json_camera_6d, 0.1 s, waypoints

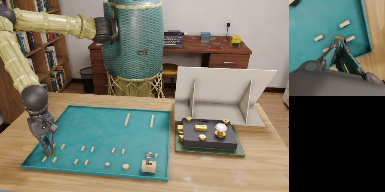R -381 207 915, 0 88 48, -77 30 -56, 0. Base. Camera 641, 0 -88 -48
{"arm": {"position": [-0.381, 0.207, 0.915], "rotation": [0.641, 0.369, -0.673, -0.767, 0.305, -0.564], "gripper": 0.000}, "base": [0.000, 0.000, 0.000]}

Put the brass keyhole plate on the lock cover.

{"arm": {"position": [-0.387, 0.207, 0.920], "rotation": [0.635, 0.373, -0.677, -0.773, 0.300, -0.560], "gripper": 0.000}, "base": [0.001, 0.000, 0.000]}
